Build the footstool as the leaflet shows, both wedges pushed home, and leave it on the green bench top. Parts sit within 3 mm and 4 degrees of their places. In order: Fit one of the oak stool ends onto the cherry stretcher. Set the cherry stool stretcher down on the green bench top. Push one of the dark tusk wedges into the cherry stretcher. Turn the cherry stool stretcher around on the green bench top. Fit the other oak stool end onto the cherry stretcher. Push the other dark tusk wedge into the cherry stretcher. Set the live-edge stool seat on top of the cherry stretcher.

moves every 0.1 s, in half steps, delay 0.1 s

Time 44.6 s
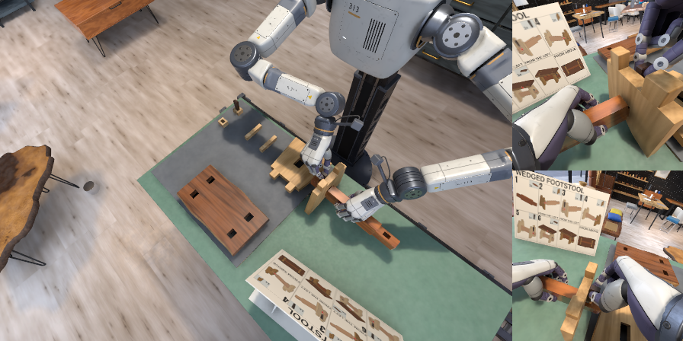C562 R535694345527592471427500432001t515534623i516555625m506545563r490543556l478541551e477652431 L552716329471589534577500563024t514474624i521435626m504435625r486437621l472438610e662644334

R501522503
R502524501 L501500498503500499500
hold
R501522498
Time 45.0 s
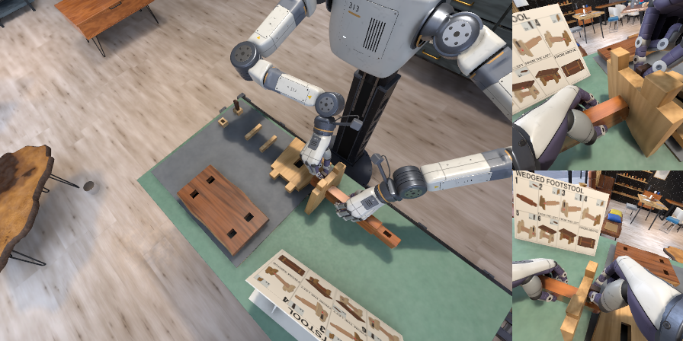C562 R534695345527592470427499432000t516534623i516554625m506545563r490543556l478541551e477653432 L552716329471590534577501563024t514474624i521435626m504435625r486437621l472438610e661644334

hold
Lt506459481r501504499l499502499
hold
R500522500
R502526501
R502528501
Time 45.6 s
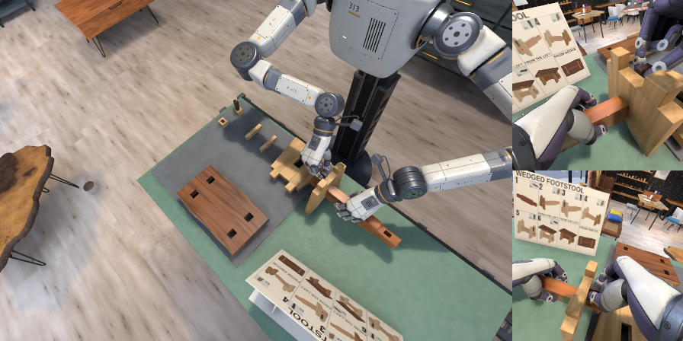C562 R534695345527591470427499432001t516534623i516554625m506545563r490543556l478541551e477654432 L552716329472589535577500563024t515474624i521434626m504435625r487437621l471439609e661644334

hold
hold
R502510501
R502500501e499492496
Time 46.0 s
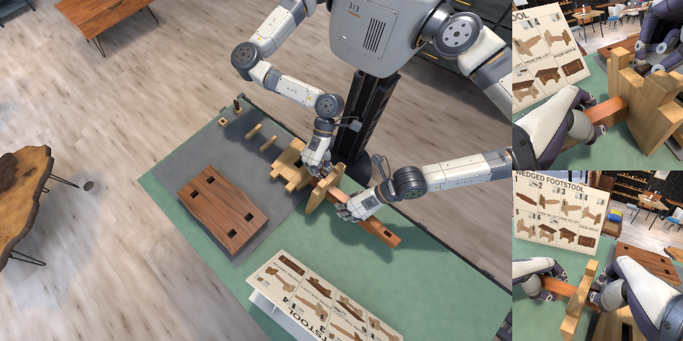C562 R534696345527591470427499432001t517534623i516554625m506545563r490543556l478541551e478654432 L552716329472589535577500563024t515474624i521434626m504435625r487437621l471439609e661644334

R502496501
R504494501501500498500
L500496500
Lt504459481l502502500
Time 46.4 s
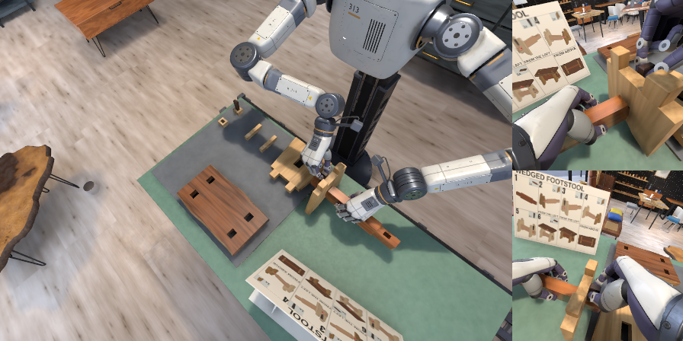C562 R535695345527592471427500432001t516533624i516554625m506545563r490543556l478541551e477653432 L552716328472589535577500563024t515474624i521435626m504435625r487437621l471439609e662644334

hold
hold
hold
R500504500
R498508499501500498500
